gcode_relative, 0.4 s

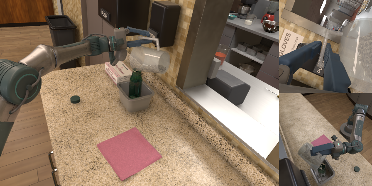R 763 326 380, 93 -32 15, 11 -15 -98, 13. Camera 304 -372 668, 44 69 -57, 87 -48 9

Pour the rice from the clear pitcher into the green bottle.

G91 G1 X8.7 Y4.2 Z-1.1 A-2.2 B5.0 C-1.2 S0.0
